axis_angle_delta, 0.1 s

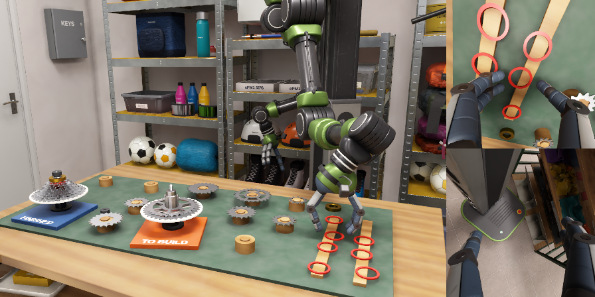R 91 -142 844, -4 56 -82, 63 66 42, 126, tips 0 -75 146, 12 74 147, -12 74 147. L 116 703 943, -1 0 -100, 98 -20 -1, 53, tips 0 35 145, 12 -34 147, -12 -35 147. Base. Camera 427 1541 1352, -6 -97 -24, -100 7 -2

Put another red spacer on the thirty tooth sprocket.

right position: 0.0 0.0 0.0; index: 0.0 0.0 0.0; middle: 0.0 0.0 0.0
left position: 0.0 0.0 -0.5; gripper: 5.4; thumb: 0.0 0.1 0.0; index: 0.0 0.0 0.0; middle: 0.0 -0.1 0.0
base: 0.0 0.0 0.0
